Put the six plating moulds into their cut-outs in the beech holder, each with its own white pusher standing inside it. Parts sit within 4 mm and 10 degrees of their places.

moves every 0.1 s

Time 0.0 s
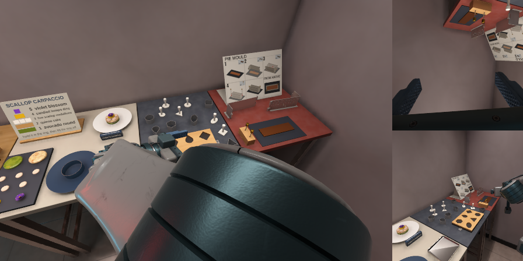C546 R502599333580529553442515580110e506527255

hold
B503500505
B511500516
B522501534
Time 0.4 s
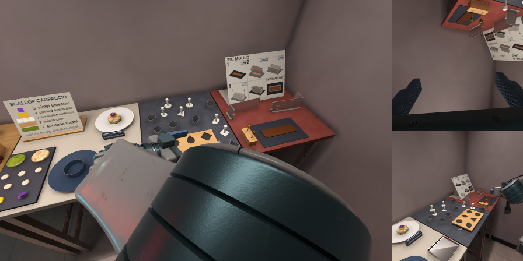C546 R502599333580529553442515580110e506527255

B532501550
R499500501 B540502562
R499500500 B546503569
B549503575
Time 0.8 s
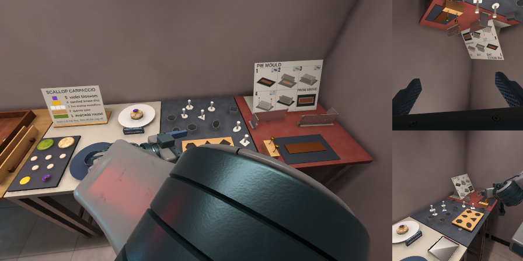C546 R501599332580529553442515580110e505527253

B548503572
B544503566
B537502558
B529502544
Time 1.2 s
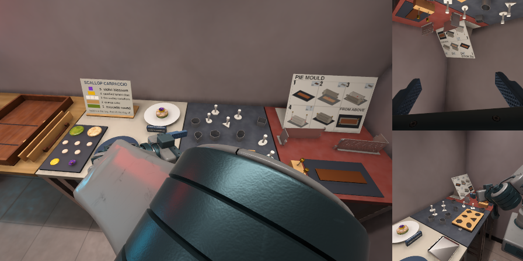C546 R502599332580529553442515580110e505527253

B518501527
B508501510
R501500499
hold
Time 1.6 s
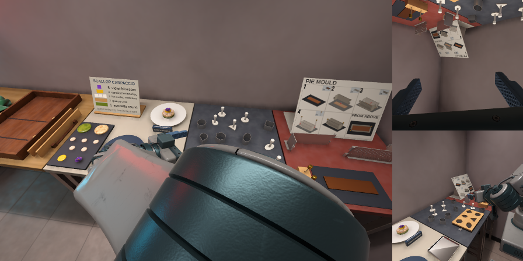C546 R502599332580529553442515580110e505527255

hold
hold
hold
R503501509499503507470 B500500500
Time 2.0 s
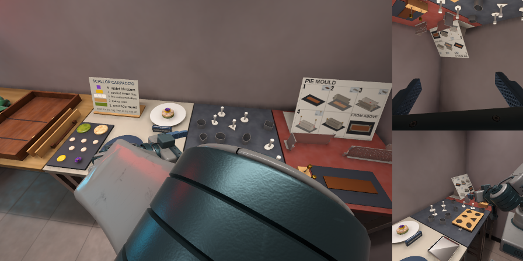C546 R502599333580529553442515580107e505527255

R507503518498505514500
R509504524497507519500
R509504524497507519500
R507503523497507519500
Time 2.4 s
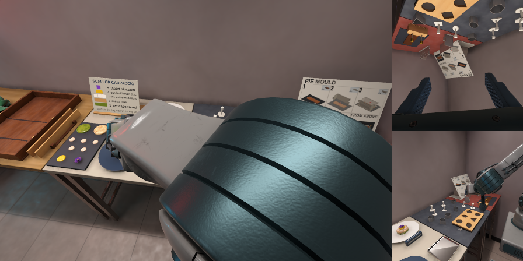C546 R505601341575549544447505585080e511525260

R507503523497507519500
R507503523497507519500
R507503524497507519500
R506503524497507519500
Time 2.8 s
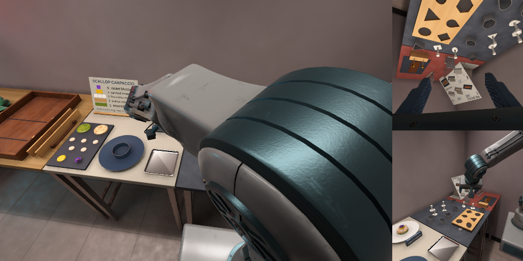C546 R508602352562572533457495590080e517523266

R506503524497507519500
R506502523498507519500
R505502523498507519500
R505502524497507519500
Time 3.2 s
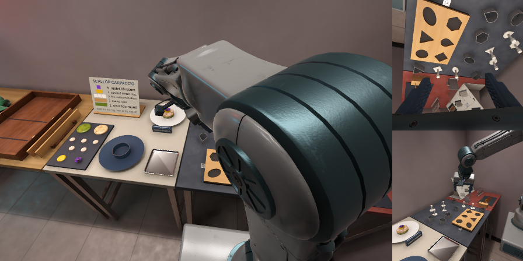C546 R510603362543587524469489594080e519523271

R505502524497506519500
R505501524497507519500
R505500524498507519500
R505500524498507519500
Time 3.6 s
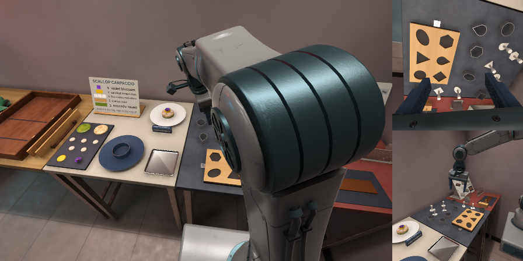C546 R512604372520596517482486597080e518524278

R505501524497507519500e497505521
R505500524497507519500e496507524
R504500525497507519500
R504499524498507519500
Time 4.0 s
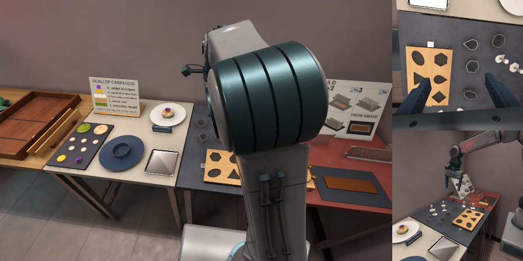C546 R513604382495599512496488599080e517527287

R505499524498507519500
R505499524497507519500
R504499525497507520500
R504498526497507520500
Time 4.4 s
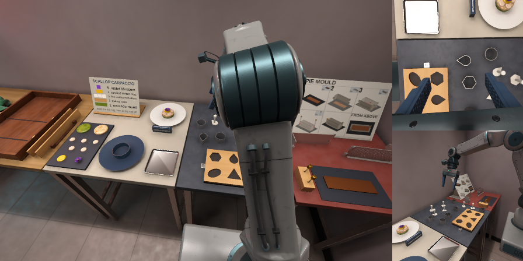C546 R515604391472596509507492599080e520531299

R505497525497507519500
R505498523498507517500
R504499520498506515500
R502499512499503510500
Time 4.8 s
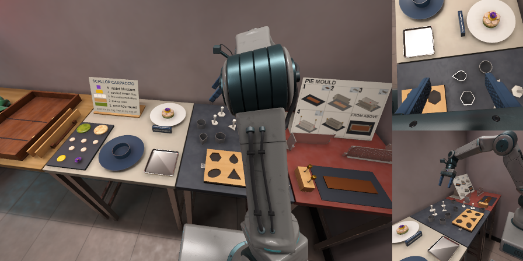C546 R517603401449586509518500598080e525536311

hold
hold
R500499499
hold
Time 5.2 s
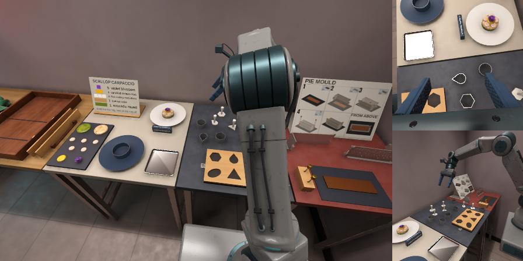C546 R517602402448585510518500598080e526537312

hold
R500501500e497502500
R500505500e497506500
R500510500e498510500
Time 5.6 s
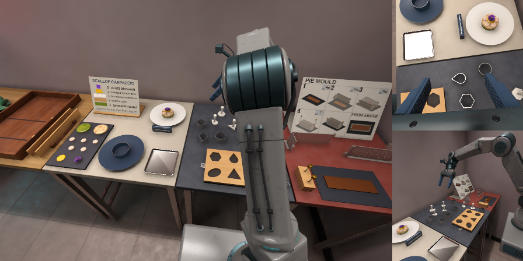C546 R517603402448585510518500598080e525536312

R500515500e499515500
R500519499e500519500
R500524500e500522500
R500526500e500522501
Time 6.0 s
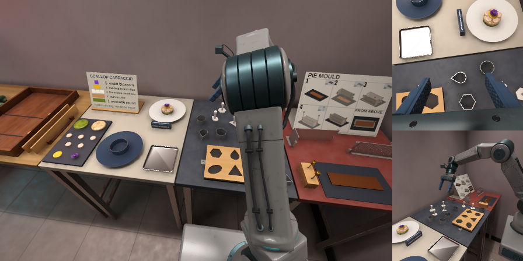C546 R517603402448585510518500598080e525536312

R500524500e500521500
R500521500e500521500
R501520500e500521500
R500522500e500521500
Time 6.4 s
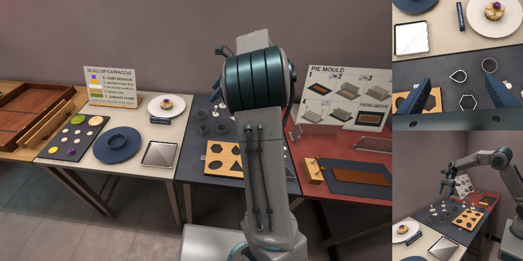C546 R517604402448585510518500598080e525536313

R500521500e500521500
R500521500e500521500
R500520500e500521500
R500520500e500521499
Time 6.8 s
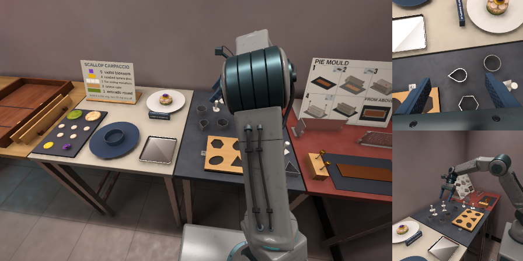C546 R517604402448585510518500598080e525537313

R500521500e500522500
R500522500e500522500
R500522500e500522500
R500521500e500522499
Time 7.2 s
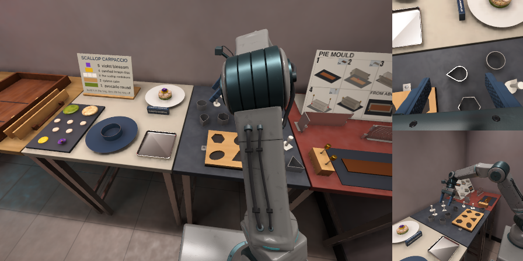C546 R517604402448585510518500598080e525536313

R501522499e500522500
R500522500e500522500
R500522500e500522500
R500522500e500522500
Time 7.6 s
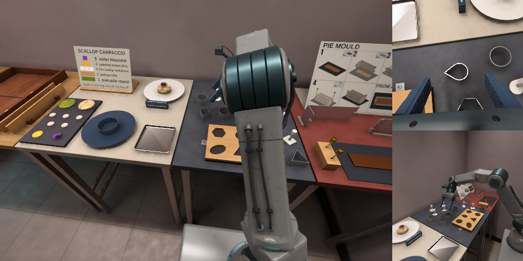C546 R517604402448585510518500598080e525536313

R500522500e500522500
R500521500e500522500
R500520500e500522499
R500517500e500521499
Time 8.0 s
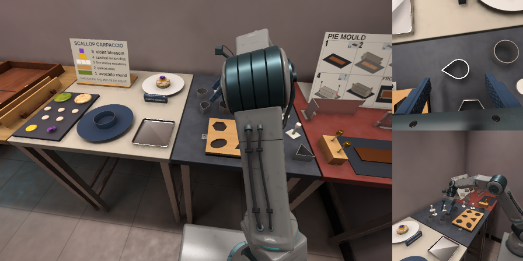C546 R517604402448585510518500598080e525536313

R500512500e500517499
R501507500e500510499
hold
hold
hold
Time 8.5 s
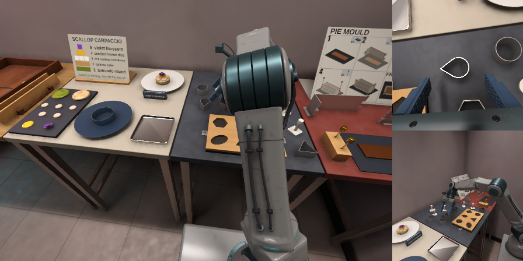C546 R517602402448585510518500598080e525537312

hold
R492512499
R485523498
R481528499
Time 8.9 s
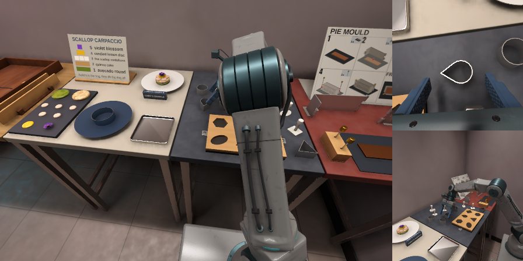C546 R514607401448585510518500598080e524537312

R483525501500501500500
R487520501
R491514501
R495508501
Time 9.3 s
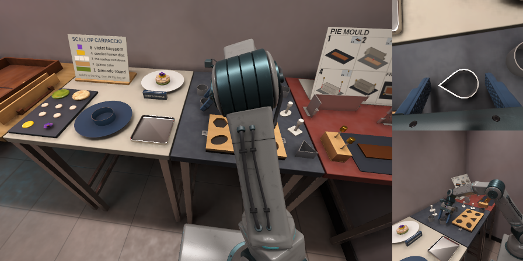C546 R508616402448585510519500598080e521539314

R497505501
R499503500
R500501500
hold
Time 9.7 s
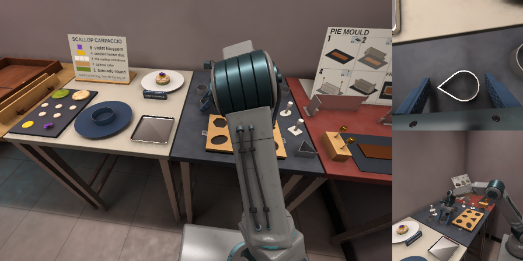C546 R508617402448585510519500598080e521539314

R500500500500500500460
R500500500500500500460
R500500500500500500460
R500500500500500500490
R500499500500501500490
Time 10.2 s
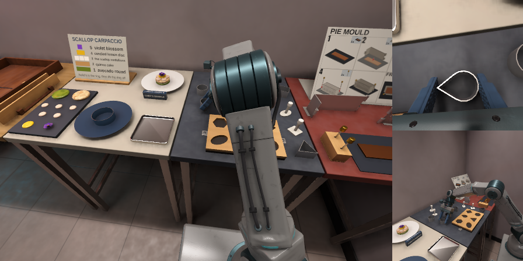C546 R508617402448585510519500598057e521539314

R501493500500505500490
R501487501500509500500e497494490
R502485501500514500500e496492485
R502487501500518500500e496490482
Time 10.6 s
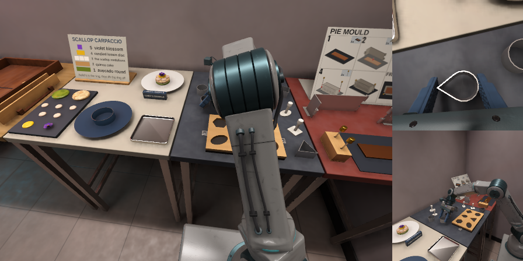C546 R508613402450585516531500595057e520537310

R503488500500520500500e497488480
R504489499500520500500e498488479
R506490498500520500500e499489479
R508491497500520500500e499490478
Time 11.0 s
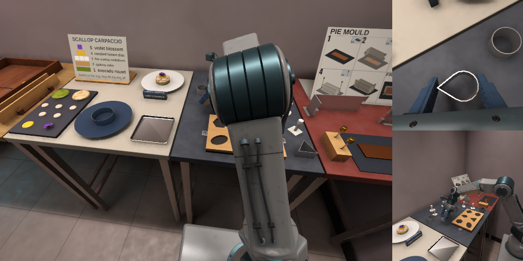C546 R510608402456585530556500583057e519532302

R508492496500520500500e499491479
R508493496500520500500e499492479
R509494495500520500500e499492479
R510495494500520500500e498493480
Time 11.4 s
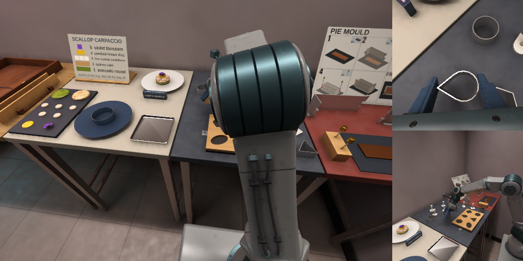C546 R513605400466585541578500563057e519529293

R510496493500520500500
R510497493500520500500
R511497493500520500500
R511498493500520500500
